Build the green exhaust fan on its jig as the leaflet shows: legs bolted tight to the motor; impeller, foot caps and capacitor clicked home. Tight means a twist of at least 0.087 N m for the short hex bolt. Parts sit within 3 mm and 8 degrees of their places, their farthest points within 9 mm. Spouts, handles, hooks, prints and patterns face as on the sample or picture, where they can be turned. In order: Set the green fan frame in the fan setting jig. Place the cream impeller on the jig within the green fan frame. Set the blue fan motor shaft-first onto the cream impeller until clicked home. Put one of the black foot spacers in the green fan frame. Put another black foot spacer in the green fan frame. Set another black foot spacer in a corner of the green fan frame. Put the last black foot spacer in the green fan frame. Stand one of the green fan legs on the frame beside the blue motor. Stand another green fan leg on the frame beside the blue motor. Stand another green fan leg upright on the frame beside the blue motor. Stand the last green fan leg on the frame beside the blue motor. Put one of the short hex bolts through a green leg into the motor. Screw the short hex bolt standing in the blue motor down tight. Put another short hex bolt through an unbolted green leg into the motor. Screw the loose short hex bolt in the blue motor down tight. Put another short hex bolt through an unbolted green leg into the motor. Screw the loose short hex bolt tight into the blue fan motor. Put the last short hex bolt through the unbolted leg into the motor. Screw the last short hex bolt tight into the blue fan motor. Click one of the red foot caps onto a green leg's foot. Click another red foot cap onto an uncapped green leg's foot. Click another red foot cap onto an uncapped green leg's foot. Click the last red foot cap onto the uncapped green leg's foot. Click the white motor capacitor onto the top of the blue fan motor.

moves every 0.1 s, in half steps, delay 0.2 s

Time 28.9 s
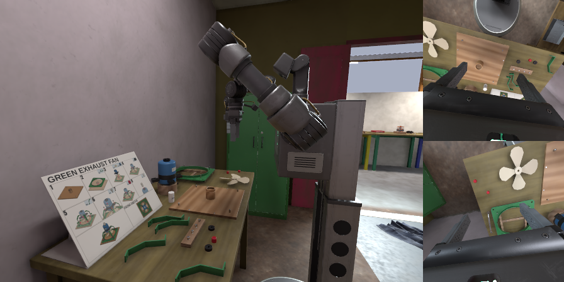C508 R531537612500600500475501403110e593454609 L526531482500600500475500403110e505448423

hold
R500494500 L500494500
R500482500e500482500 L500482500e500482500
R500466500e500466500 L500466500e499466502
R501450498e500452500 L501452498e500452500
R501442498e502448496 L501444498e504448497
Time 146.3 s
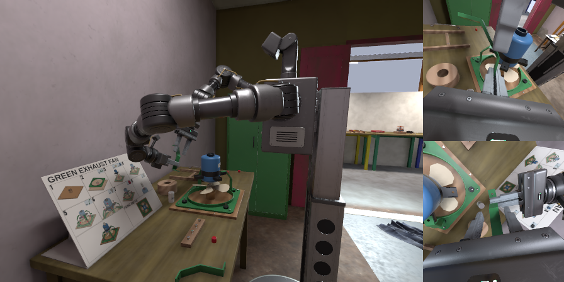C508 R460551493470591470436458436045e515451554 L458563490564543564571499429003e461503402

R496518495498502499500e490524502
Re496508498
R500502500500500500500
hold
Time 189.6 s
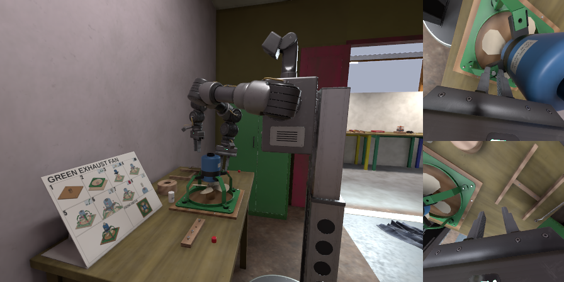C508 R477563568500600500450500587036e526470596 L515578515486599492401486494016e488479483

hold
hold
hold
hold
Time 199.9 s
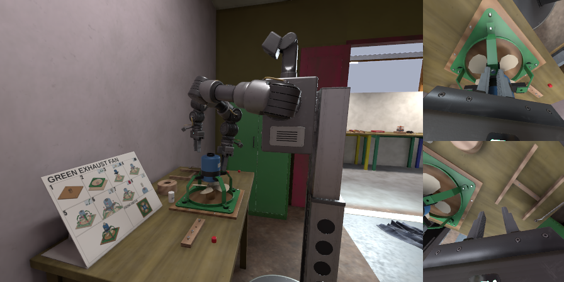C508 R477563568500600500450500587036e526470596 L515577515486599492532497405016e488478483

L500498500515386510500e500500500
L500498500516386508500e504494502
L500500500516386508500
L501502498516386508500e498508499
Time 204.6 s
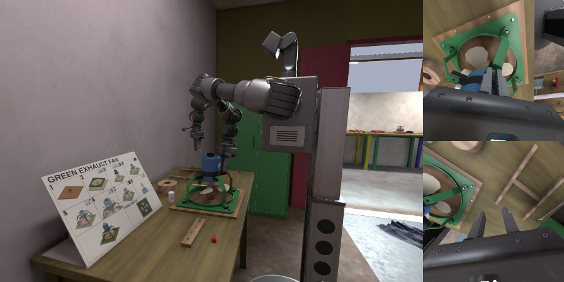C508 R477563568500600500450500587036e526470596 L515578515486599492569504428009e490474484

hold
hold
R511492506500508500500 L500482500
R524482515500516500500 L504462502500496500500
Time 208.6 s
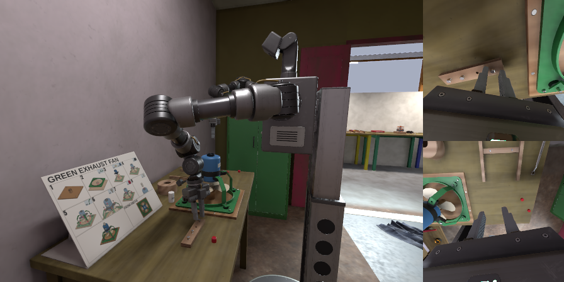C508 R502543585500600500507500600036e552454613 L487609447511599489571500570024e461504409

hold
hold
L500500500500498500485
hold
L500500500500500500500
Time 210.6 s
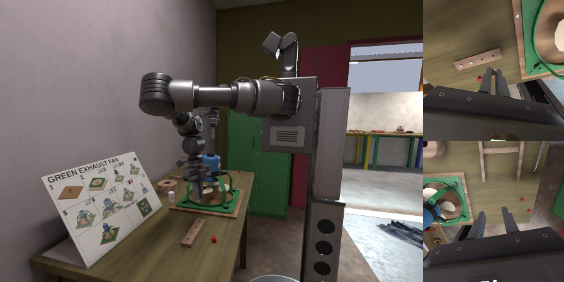C508 R502543585500600500507500600036e552454613 L487585447509599493572498569010e461489403

R502500501 L497390519504504500500e521416486
L494394537506504501500e521416502
L492402554504504500500
L490420576502506501500
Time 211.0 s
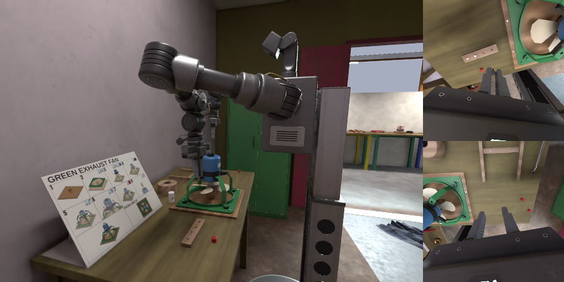C508 R502543585500600500507500600036e552454613 L487565448508600496573497568010e464470399

L486436592502506501500
L486458605502506501500
L486474610501506498500
L486488614501506498500e507490607
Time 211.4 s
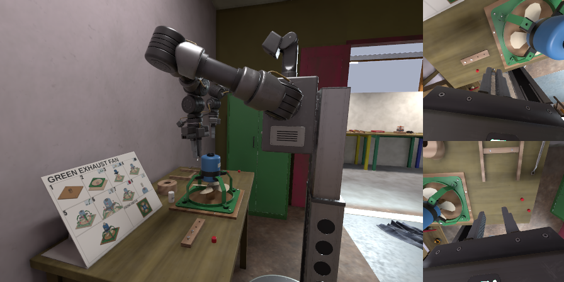C508 R502543585500600500507500600036e552454613 L484547465507600498576496565010e467457408

L484494613500506500500
L485496612499506502500
L487496613500506500500
L491500613500506500500
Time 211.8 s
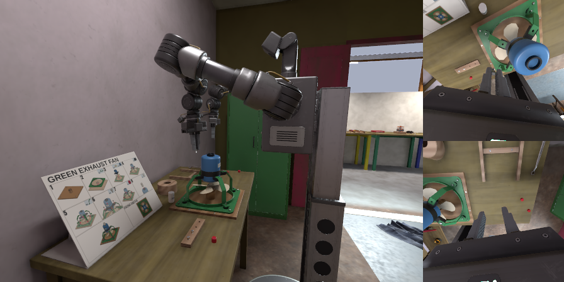C508 R502543585500600500507500600036e552454613 L481544487508600498579495561010e468454428

L498506612497506501500
L509516608496506500500
L521530603496508500500
L528560576496510500500
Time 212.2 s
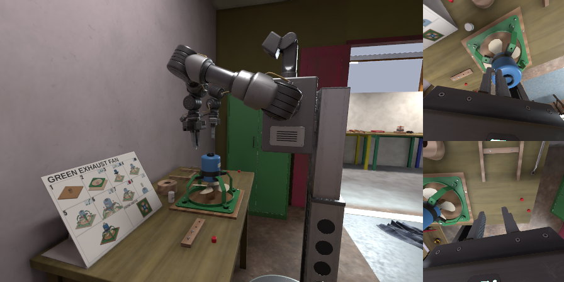C508 R502543585500600500507500600036e552454613 L480545509508600495581496558010e473456450

L530586543493510501500
L528604512493508501500
L524604497493508501500
L518584491496506500500e502550522
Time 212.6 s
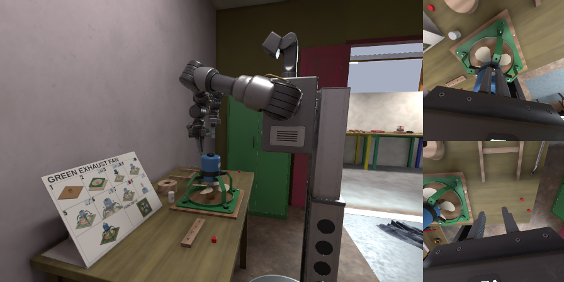C508 R502543585500600500507500600036e552454613 L486558523508599490585499553010e481464470

L512556495498504499500
L505526498
hold
hold
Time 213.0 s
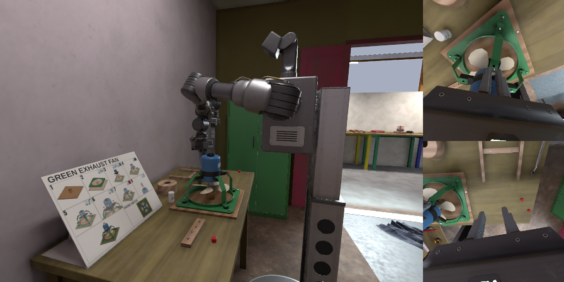C508 R502543585500600500507500600036e552454613 L489573522508599487587500550010e482475476

hold
hold
L500500500
L501504498
L501508498
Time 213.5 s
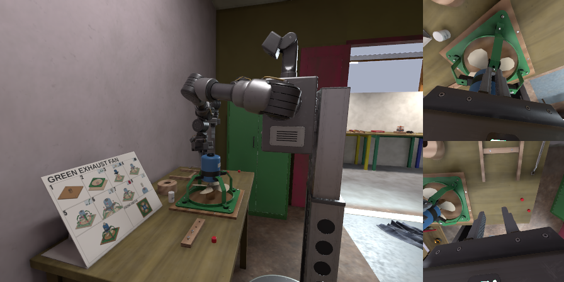C508 R502543585500600500507500600036e552454613 L489573522508599487587500550010e482476476

L501510498
L500512500
L500510500
L500508500
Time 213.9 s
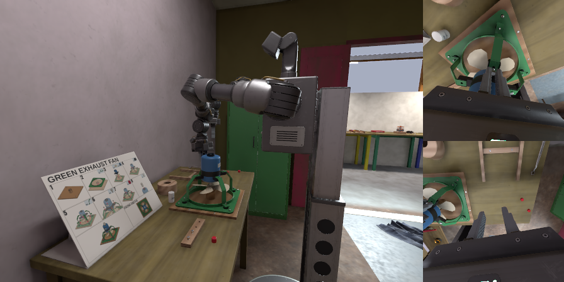C508 R502543585500600500507500600036e552454613 L489575522508599487587500550010e482477476

L501506498
L501510498
L501512498
L501514498
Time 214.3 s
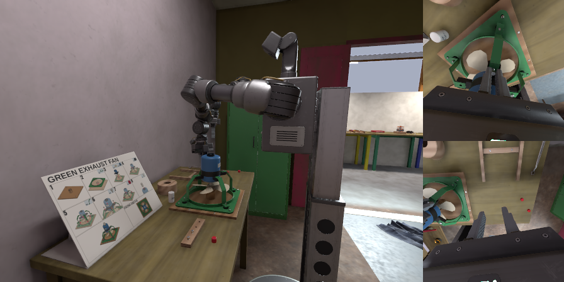C508 R502543585500600500507500600036e552454613 L489576522508599487587500550010e482478476

L501512498
L500500500
hold
hold
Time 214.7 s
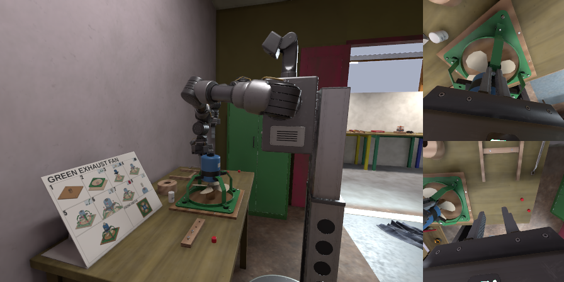C508 R502543585500600500507500600036e552454613 L489578522508599487587500550010e482479477

L500500500
hold
hold
L501500498503542495500
L501500498506586489500e506490505
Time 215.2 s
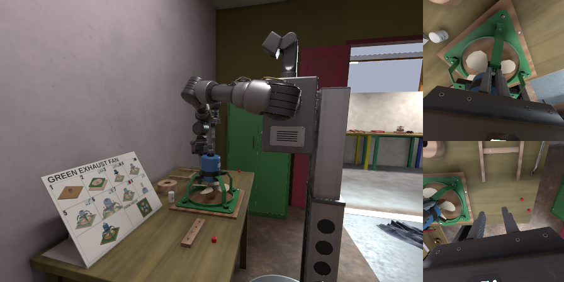C508 R502543585500600500507500600036e552454613 L489577522508599487587500550010e482479477

L501500498507608486500
L501500498508610484500e500498500
L501500498509612482500e497498496
L500500500509610482500e496504495
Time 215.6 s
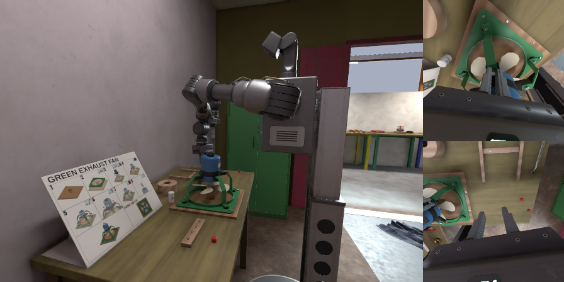C508 R502543585500600500507500600036e552454613 L489577522507599486600494507010e483477477

L500500500508610484500e500502500
L500500500508610484500e500500500
L500500500508612484500e498504499
L500500500508612484500
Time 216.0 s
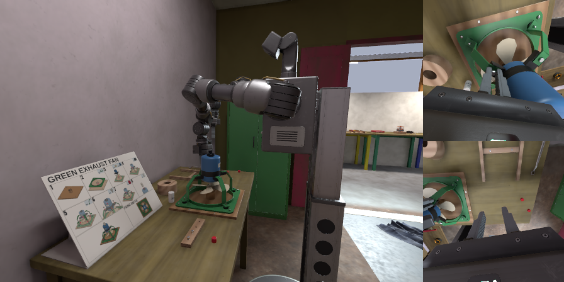C508 R502543585500600500507500600036e552454613 L489577522507599486569485429010e483477477

L500500500508610484500
L500500500507596486506
L500500500502522496500
L499500502495440509500
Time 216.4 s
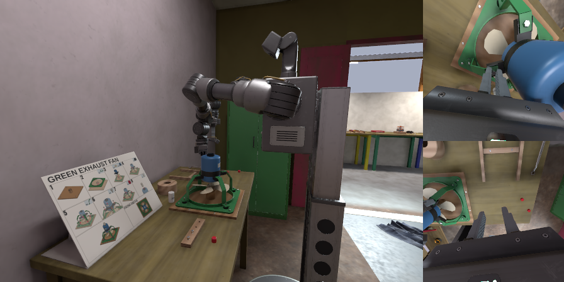C508 R502543585500600500507500600036e552454613 L489577522507599487499487401010e483476478

L497498501491392513500
L498498499490380515500
L501498498490380515500
L503500499491380518500
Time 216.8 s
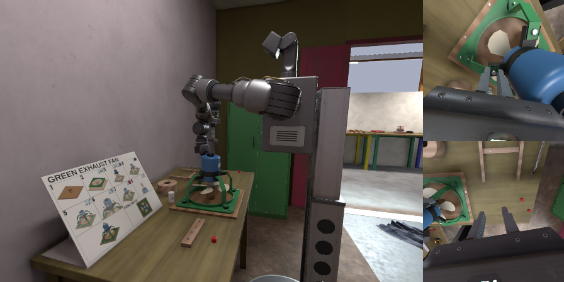C508 R502543585500600500507500600036e552454613 L489577522508599487536485408016e483477477

L500500500491380518500e492518494
L500500500489380517500e496510498
L500500500490380515500e500500500
L503500499490380515500e500502500
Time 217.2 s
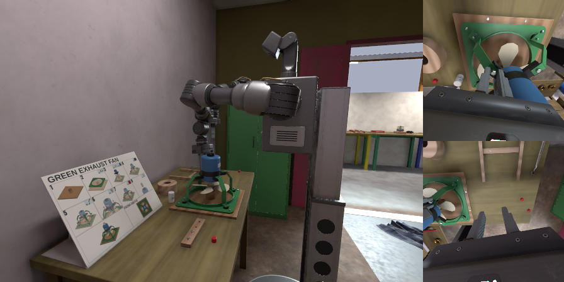C508 R502543585500600500507500600036e552454613 L489577522508599487593488466016e481482476

L501500498491382518500e500500500
L500500500491380518500e500498500
L500500500491380518500e500500500
L500500500490380515500e500500500
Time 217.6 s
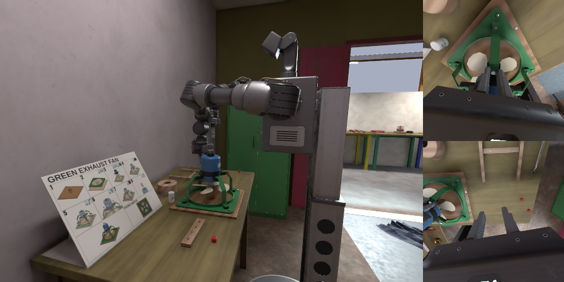C508 R502543585500600500507500600036e552454613 L489577522508599487588500547016e480483476

L500500500490382515500e498504499
L500500500490380515500e500498500
L501500498491380518500e500500500
L501498498491380518500e500502500
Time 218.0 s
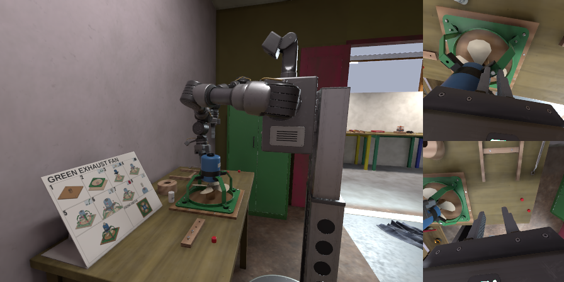C508 R502543585500600500507500600036e552454613 L489577522508599486534510593016e480483476

L500498500492380516500e502496501
L500500500490380515500
L500500500490380515500e500500500
L500500500490380515500e500496500
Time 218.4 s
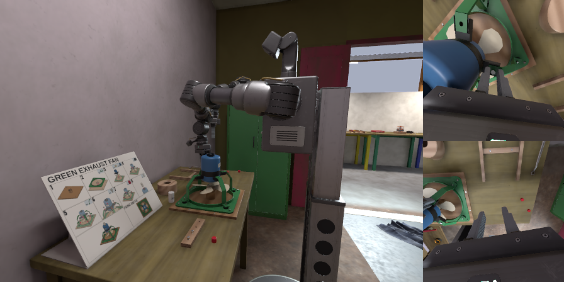C508 R502543585500600500507500600036e552454613 L489577522508599487445515582016e480483475

L500500500489380517500e498498499
L503502499489380517500e498500499
L503502499491380518500e500502500
L498502499491380518500e500500500
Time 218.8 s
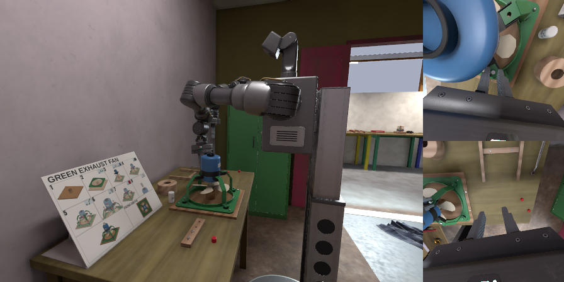C508 R502543585500600500507500600036e552454613 L489577522508599486401510513016e480483476

L500500500492382516500
L500500500491388513492
L501500498494426508500
L498500499498472504500
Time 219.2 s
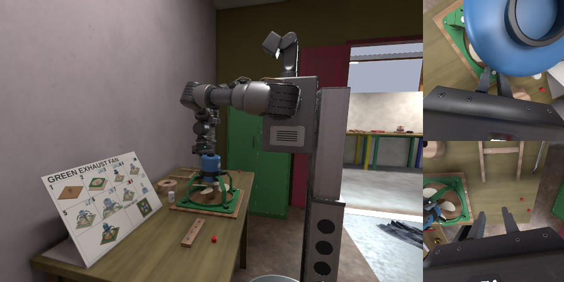C508 R502543585500600500507500600036e552454613 L489577522507599487423497437016e480484475

hold
L500500500
hold
hold
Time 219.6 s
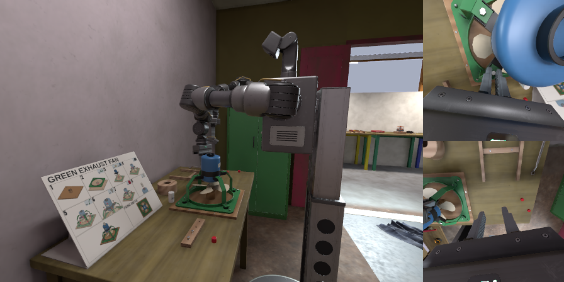C508 R502543585500600500507500600036e552454613 L489577522508599487438494421009e479487475

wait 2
L500500500503546495500e504482505
L500500500506590488500
L500500500510616485500
L500500500510616485500e510470507
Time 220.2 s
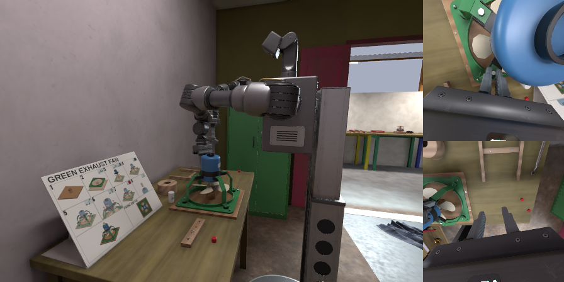C508 R502543585500600500507500600036e552454613 L489577522508599487431496428009e480486475

L500500500510618485500
L500500500508616484500
L500500500508618484500e505484503
L500500500509618482500e502494501
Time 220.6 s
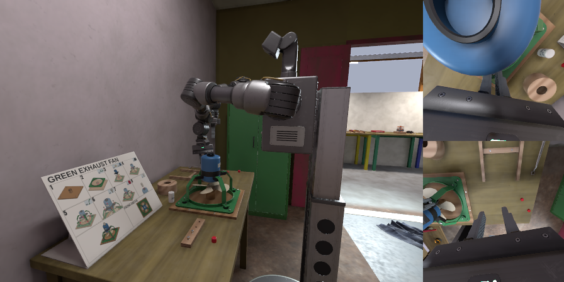C508 R502543585500600500507500600036e552454613 L489578522508599487400507499009e482480476

L500500500509618482500
L500500500511618483500e500500500
L500500500510618485500e496506495
L500500500510618485500
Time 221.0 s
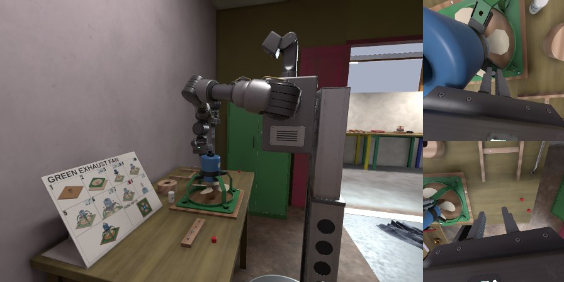C508 R502543585500600500507500600036e552454613 L489578522508599486425515564009e483477477

L500500500508616484500e500500500
L500500500508618484500e498504499
L500500500508618484500
L500500500511618483500e500500500
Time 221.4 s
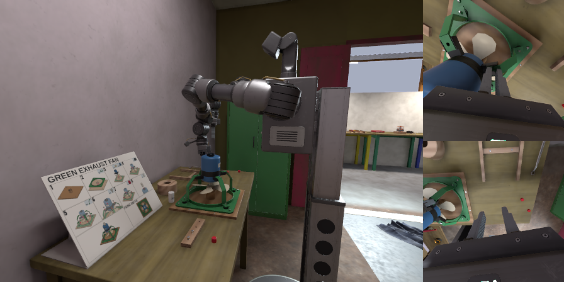C508 R502543585500600500507500600036e552454613 L489578522508599486508513599009e483477477

L500500500511618483500e497498496
L500500500511616483500e496502495
L500500500510618485500e498504499
L500500500508618484500e500502500
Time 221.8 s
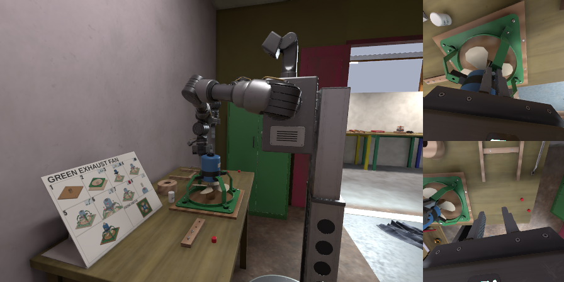C508 R502543585500600500507500600036e552454613 L489578522508599487578502563009e483477477

L500500500508618484500e500500500
L500500500509618482500e500500500
L500500500511618483500e500498500
L500500500511618483500e500500500
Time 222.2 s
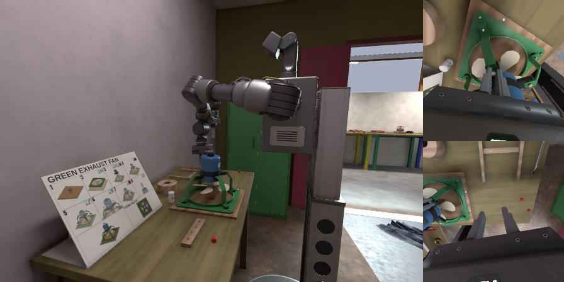C508 R502543585500600500507500600036e552454613 L489578522507599486599491487009e483478477

L500500500510616485500e500500500
L500500500508618484500e502496501
L500500500508618484500
L500500500507602486506
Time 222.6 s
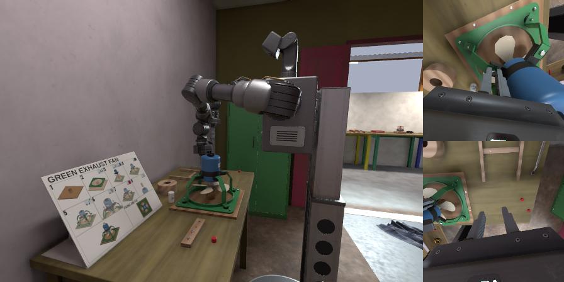C508 R502543585500600500507500600036e552454613 L489578522507599487565485425009e483477477

L500498500503528495500
L500498500495444506500
L500498500491392513500
L500498500490380515500
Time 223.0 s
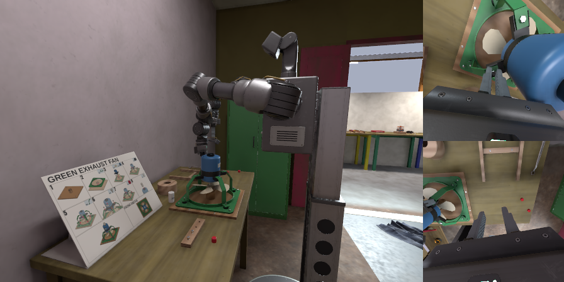C508 R502543585500600500507500600036e552454613 L489578522507599487498487401009e484475478

L501498498491380518500
L501498498491382518500
L500498500491380518500e492518494
L500500500490378515500e498508499
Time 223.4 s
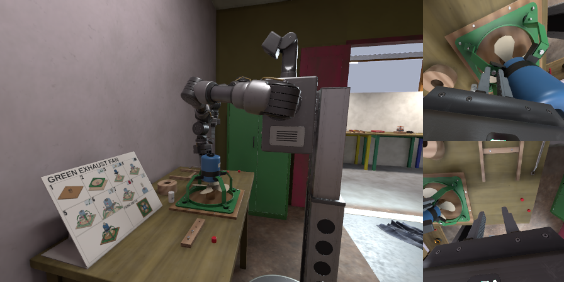C508 R502543585500600500507500600036e552454613 L489577522508599487571485431015e481480476

L500500500490380515500e500500500
L500500500490382515500e500498500
L500500500491380518500e500502500
L500500500491380518500e500500500
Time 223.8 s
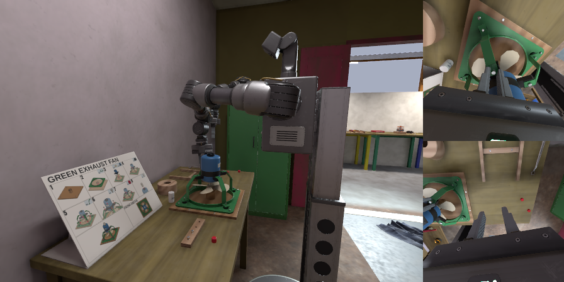C508 R502543585500600500507500600036e552454613 L489577522508599487600493506015e481483476

L501500498489378517500e498504499
L501498498490380515500e500500500
L500500500490380515500e500498500
L500500500491380518500e500500500
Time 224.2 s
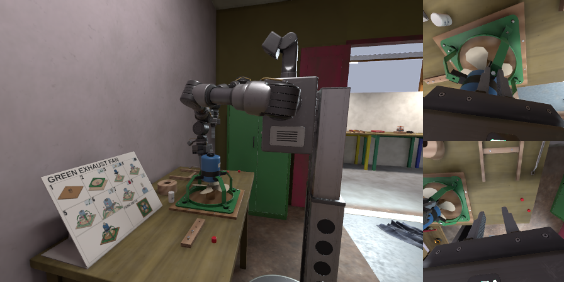C508 R502543585500600500507500600036e552454613 L489577522508599487571504571015e480483476

L500500500491380518500e500500500
L503500499490380515500e500502500
L500500500490380515500e500498500
L500500500490380515500e500498500
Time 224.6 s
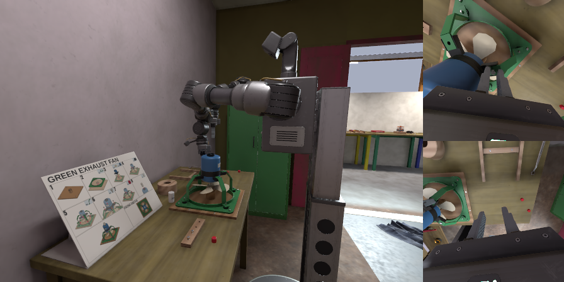C508 R502543585500600500507500600036e552454613 L489577522507599487485514598015e480483476

L500498500491380518500e500500500
L501500498491382518500e500500500
L501500498490382515500e500502500
L500502500490380515500e498502499
